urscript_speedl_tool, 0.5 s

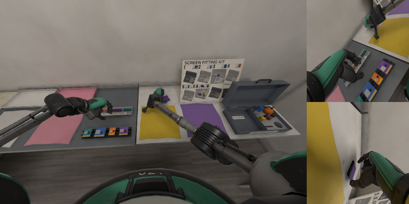R 78 578 527, 69 66 31, -38 -3 92, 44, tips 15 6 124, 15 87 126, 6 44 74, -10 40 66, -22 39 59. L -244 452 291, 1 100 -1, -38 0 -92, 27, tips 16 -26 125, 24 -67 125, 7 -68 126, -10 -41 66, -21 -40 59. Base. Camera 604, 0 77 64, 100 0 0

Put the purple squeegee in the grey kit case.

speedl(in_tool([0.007, 0.000, 0.007, 0.00, 0.00, 0.00]), a=5) # right
rq_move(137) # right
set_thumb([0.000, 0.000, 0.000]) # right
set_index([0.000, 0.000, 0.000]) # right
set_middle([0.000, 0.000, 0.000]) # right
set_ring([0.000, 0.000, 0.000]) # right
set_little([0.000, 0.000, 0.000]) # right
speedl(in_tool([0.000, 0.000, 0.000, 0.00, 0.00, 0.00]), a=5) # left
rq_move(184) # left
set_thumb([0.000, 0.000, 0.000]) # left
set_index([0.000, 0.000, 0.000]) # left
set_middle([0.000, 0.000, 0.000]) # left
set_ring([0.000, 0.000, 0.000]) # left
set_little([0.000, 0.000, 0.000]) # left
set_base([0.000, 0.000, 0.000])
